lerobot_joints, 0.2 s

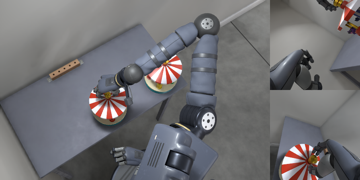R joints 127 53 -128 135 71 -42 49, 424 -130 1028, 0 0 -100, 77 64 0, 40, tips 15 19 124, 23 74 125, 6 74 125, -10 40 65, -21 39 59. L joints -21 -2 -75 112 -115 -105 57, 240 44 931, 51 61 -60, -63 -21 -75, 25, tips 16 -19 107, 17 -75 107, 6 -43 74, -10 -40 66, -21 -39 59. Torso joints 710. Base. Camera 104 154 2216, 19 -30 -94, -77 -63 4
{"right_j1.pos": 126.5, "right_j2.pos": 53.4, "right_j3.pos": -128.4, "right_j4.pos": 134.6, "right_j5.pos": 71.2, "right_j6.pos": -41.8, "right_j7.pos": 49.2, "right_grip.pos": 42, "right_thumb_x.pos": 14.8, "right_thumb_y.pos": 19.4, "right_thumb_z.pos": 124.1, "right_index_x.pos": 23.3, "right_index_y.pos": 74.3, "right_index_z.pos": 125.4, "right_middle_x.pos": 6.0, "right_middle_y.pos": 74.3, "right_middle_z.pos": 125.4, "right_ring_x.pos": -10.0, "right_ring_y.pos": 40.1, "right_ring_z.pos": 65.3, "right_little_x.pos": -21.3, "right_little_y.pos": 39.0, "right_little_z.pos": 59.3, "left_j1.pos": -21.3, "left_j2.pos": -1.7, "left_j3.pos": -75.0, "left_j4.pos": 112.3, "left_j5.pos": -114.8, "left_j6.pos": -104.9, "left_j7.pos": 56.6, "left_grip.pos": 26, "left_thumb_x.pos": 16.1, "left_thumb_y.pos": -18.8, "left_thumb_z.pos": 106.8, "left_index_x.pos": 16.6, "left_index_y.pos": -74.5, "left_index_z.pos": 107.4, "left_middle_x.pos": 6.2, "left_middle_y.pos": -43.4, "left_middle_z.pos": 74.1, "left_ring_x.pos": -9.7, "left_ring_y.pos": -40.3, "left_ring_z.pos": 65.7, "left_little_x.pos": -21.5, "left_little_y.pos": -39.3, "left_little_z.pos": 59.5, "t1.pos": 709.6, "forward.pos": 0.0, "left.pos": 0.0, "turn_left.pos": 0.0}

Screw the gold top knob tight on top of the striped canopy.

{"right_j1.pos": 124.8, "right_j2.pos": 55.2, "right_j3.pos": -127.5, "right_j4.pos": 129.7, "right_j5.pos": 88.9, "right_j6.pos": -36.4, "right_j7.pos": 17.9, "right_grip.pos": 41, "right_thumb_x.pos": 14.7, "right_thumb_y.pos": 18.6, "right_thumb_z.pos": 124.1, "right_index_x.pos": 23.3, "right_index_y.pos": 74.4, "right_index_z.pos": 125.4, "right_middle_x.pos": 6.0, "right_middle_y.pos": 74.2, "right_middle_z.pos": 125.4, "right_ring_x.pos": -10.0, "right_ring_y.pos": 40.2, "right_ring_z.pos": 65.7, "right_little_x.pos": -21.5, "right_little_y.pos": 39.5, "right_little_z.pos": 59.0, "left_j1.pos": -21.3, "left_j2.pos": -1.7, "left_j3.pos": -75.0, "left_j4.pos": 112.3, "left_j5.pos": -114.8, "left_j6.pos": -104.9, "left_j7.pos": 56.6, "left_grip.pos": 26, "left_thumb_x.pos": 16.1, "left_thumb_y.pos": -19.6, "left_thumb_z.pos": 106.8, "left_index_x.pos": 16.6, "left_index_y.pos": -74.4, "left_index_z.pos": 107.3, "left_middle_x.pos": 6.2, "left_middle_y.pos": -43.6, "left_middle_z.pos": 73.6, "left_ring_x.pos": -9.7, "left_ring_y.pos": -40.5, "left_ring_z.pos": 65.7, "left_little_x.pos": -21.3, "left_little_y.pos": -39.3, "left_little_z.pos": 59.5, "t1.pos": 709.4, "forward.pos": 0.1, "left.pos": 0.0, "turn_left.pos": 0.0}
